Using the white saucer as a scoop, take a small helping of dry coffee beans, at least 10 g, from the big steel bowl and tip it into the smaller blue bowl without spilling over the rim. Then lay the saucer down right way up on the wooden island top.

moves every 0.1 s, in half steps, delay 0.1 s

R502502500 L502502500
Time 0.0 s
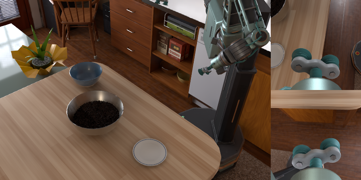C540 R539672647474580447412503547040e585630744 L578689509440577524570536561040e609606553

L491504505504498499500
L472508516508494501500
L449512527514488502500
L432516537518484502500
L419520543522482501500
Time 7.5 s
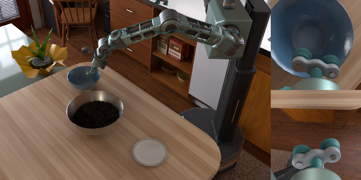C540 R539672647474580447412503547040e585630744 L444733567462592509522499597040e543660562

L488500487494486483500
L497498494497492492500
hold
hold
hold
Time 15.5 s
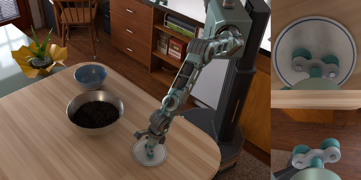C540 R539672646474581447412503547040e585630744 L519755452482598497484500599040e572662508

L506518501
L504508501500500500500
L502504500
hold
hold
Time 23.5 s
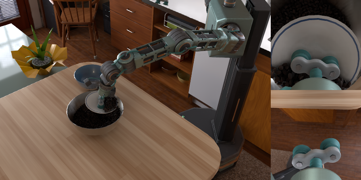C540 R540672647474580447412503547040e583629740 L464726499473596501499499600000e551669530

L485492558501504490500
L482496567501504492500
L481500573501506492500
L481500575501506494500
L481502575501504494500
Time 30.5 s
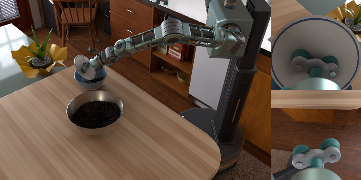C540 R540672647474580447412503547040e584630742 L434730573416553513516499599000e544664549

hold
hold
L500490498499498492500
L503480496500496482500
L519474490498496472500
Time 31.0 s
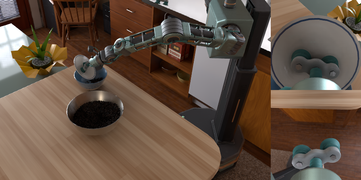C540 R539672647474580447412503547040e584630742 L434728572420558512514499599000e545662550

L538478481498496466500
L558490468497494464500
L577504456497492462500
L586518451497494462500
L588528449497494462500
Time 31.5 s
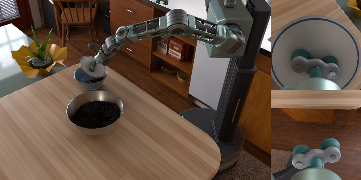C540 R540672648474580446412503547040e583629742 L448726566439579507508498600000e549653548

L590534446497494460500e520466497
L588536449497494460500
L588540450497494462500
L585548453497494464500
L576564460498496470500
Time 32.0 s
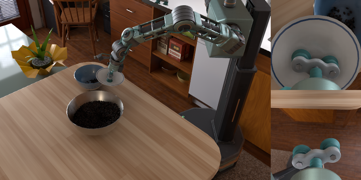C540 R540672647474580447412503547040e583629741 L472734554470595502501498600000e554647543

L560578466499496478500
L541580475500498486500
L526574483
L513558488500500498500
L505540495
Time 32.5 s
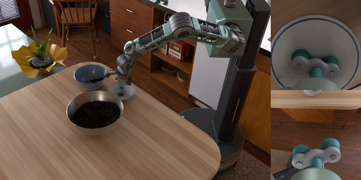C540 R539672647474580447412503547040e583629741 L484753548485599501499499600000e553653539

L502528500
L500518500
L500510500
hold
hold
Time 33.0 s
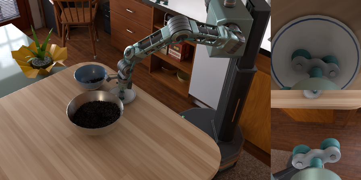C540 R540672647474580446412503547040e583629741 L484758548485599500499499600000e551657539

L499504496502500502500
hold
L498506496502500500530
hold
hold
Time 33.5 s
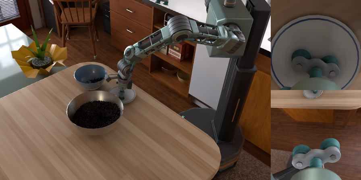C540 R540672647474580447412503547040e583629741 L484758548486599501499499600000e551657539

hold
L500500500
L507486507
L512470515498500502500
L516458512499500504500
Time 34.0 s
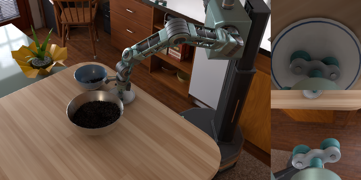C540 R538673645474581447412503547040e585630744 L483758546486599502498498600040e552655539

L516456502499500508500
L517460492500500516500e523468491
L521460491501500522500
L528458498500500530500
R501502504 L535454504498500534500
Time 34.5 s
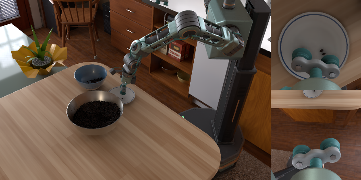C540 R539672646474581447412503547040e585630744 L488747547472596501498499600040e559646535

L541454503499500536500
L542454499501500536500
L540456497501500536500
L538458497501498536500
L536460499498498534500
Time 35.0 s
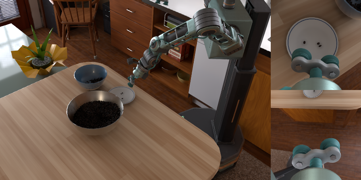C540 R540672646474580447412503547040e585630745 L498734548442581500499500600040e576637523

L532460500498500533500
L526468501499500526500
L522478499501500520500
L514490498500500512500
hold
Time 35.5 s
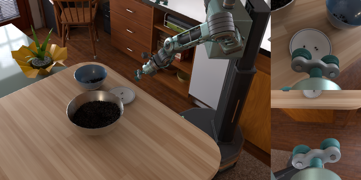C540 R539672647474580447412503547040e585630744 L505726548424565499498500600040e589637514

hold
L500500500
hold
hold
hold
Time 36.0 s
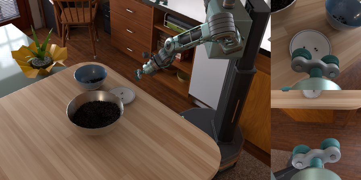C540 R539672647474580447412503547040e585630744 L505726548423564498498500600040e589637513

hold
hold
L502502500
hold
hold
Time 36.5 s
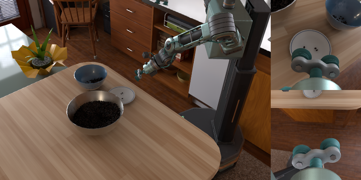C540 R539672647474580447412503547040e585630744 L505726548423564498498500600040e589637513

hold
hold
hold
hold
hold
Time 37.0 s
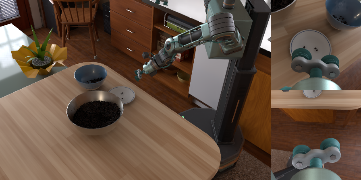C540 R539672647474580447412503547040e585630744 L505726548423564498498500600040e589637513

done
